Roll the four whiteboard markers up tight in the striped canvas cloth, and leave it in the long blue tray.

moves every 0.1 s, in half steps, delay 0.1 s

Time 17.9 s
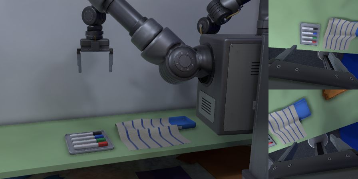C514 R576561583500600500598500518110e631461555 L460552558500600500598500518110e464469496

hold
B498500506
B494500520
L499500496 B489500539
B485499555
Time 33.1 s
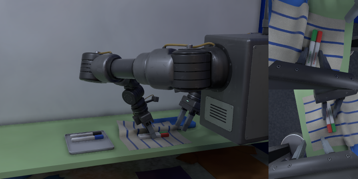C514 R548611559460591487469500595050e628528595 L520626574540591512529500404043e466541514

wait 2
L500490500
L500470500
L489448500500500500503
L471434496500500500503
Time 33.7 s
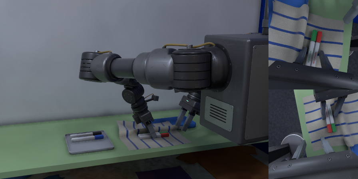C514 R548611560460591487469500595050e628528595 L520624574540591512529500404044e466539513

L438444493500498500507
L404470489e466466461
R500500500 L380494487500498500504
L369500487
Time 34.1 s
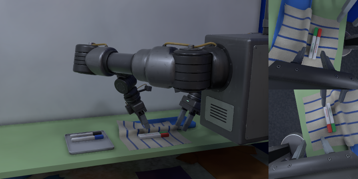C514 R548611559460591487469500595050e628527595 L510614572540591512529500404051e461532508

L373502486500500500505
L371500486
L371502486500498500504
L371502486
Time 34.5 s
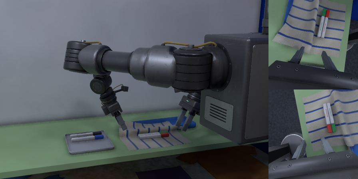C514 R548611560460591487469500595050e628527595 L484614570540591513530500404060e456530501

L375502487500498500505
L381502489
L398502491
L423500495501498502500
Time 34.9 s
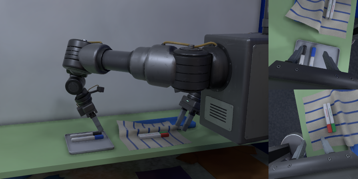C514 R548611559460591487469500595050e628527595 L459614567541590513531500405069e457529502

L452500497e516504520
L480500497e507500506
L495500498e500498500
Le499500498
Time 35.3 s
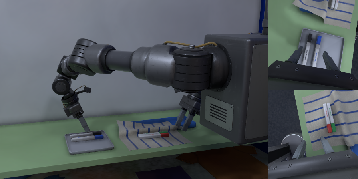C514 R548611560460591487469500595050e628527595 L448614566540590514532500405069e460530507

hold
hold
L501514502
L503528503498500501500
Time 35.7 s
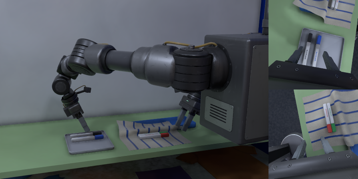C514 R548611560460591487469500595050e628528595 L448614566540591514532501405069e460530507

L503538501
L503538501
L500536500500498500500
L500532500500498500460
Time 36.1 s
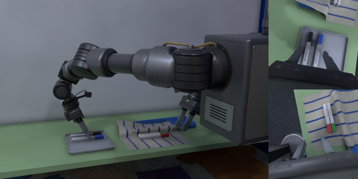C514 R548611560460591487469500595050e628527595 L448620566540591513532500405069e462535509

L500520500500500500460
L500510500500500500460
hold
L500500500500500500474
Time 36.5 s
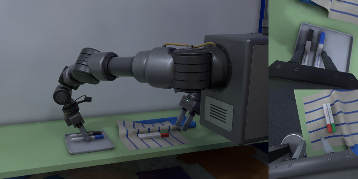C514 R548611560460591487469500595050e628527595 L448625566540591513532500405053e463538510

hold
hold
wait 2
L500480500500500500505
L504460500
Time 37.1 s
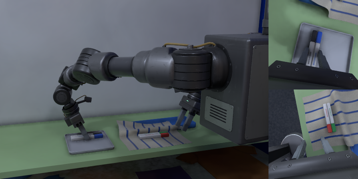C514 R548611560460591487469500595050e628528595 L448625566540591513532499405032e463538510

L516438503
L537434501
L570450506
L602476509e473478461
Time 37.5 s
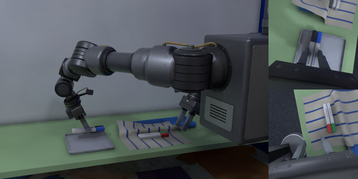C514 R548611560460591487469500595050e628528595 L450617566540591513532500405032e459531506

L618492513
L622496512502502499500
L624500511
L622498512
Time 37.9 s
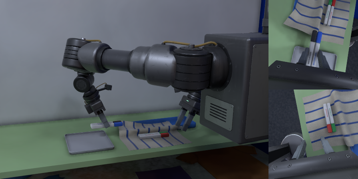C514 R548611560460591487469500595050e628527595 L473612569540591513532500405032e455529500

L622498512
L624498511e517508528
L622500512e524506536
L620502513500502500500
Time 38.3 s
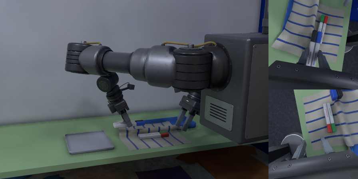C514 R548611560460591487469500595050e628527595 L494612571540591514531500405032e457531503

L604508510
L584520507
L549536505
L522546502
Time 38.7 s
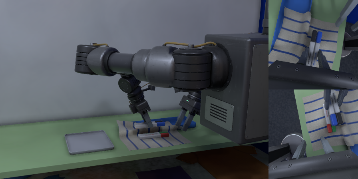C514 R548611560460591487469500595050e628527595 L518614574539591513531500405032e463534511

L502542499
L499526498
L500512500
hold
